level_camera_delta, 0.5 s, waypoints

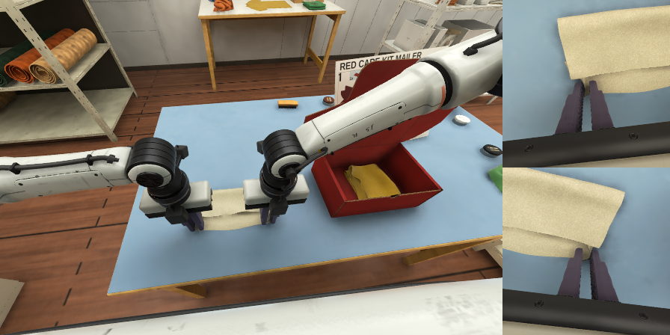R 45 475 199, -3 100 0, 99 3 14, 14. L -145 474 181, 2 100 0, 99 -2 13, 12. Base. Head -6 52. Camera 488, 0 78 62, 100 0 0

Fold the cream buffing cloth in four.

R495502499499500499493 L505501501500500500494 B500500500
